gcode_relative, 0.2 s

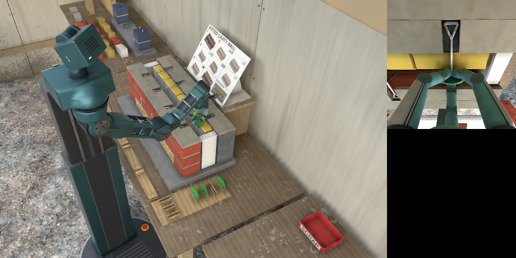R -3 540 1038, -1 -9 -100, 77 -63 4, 3, tips 0 -9 153, 8 5 153, -10 6 153. Base. Camera 1075 -298 2245, -58 44 -68, 60 80 0

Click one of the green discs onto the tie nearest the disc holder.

G91 G1 X0.0 Y0.0 Z0.0 A0.0 B0.0 C0.0 S14.6
M100 (thumb) 0.0 -10.3 -2.7
M100 (index) 10.5 5.3 -0.6
M100 (middle) -24.2 14.1 8.1
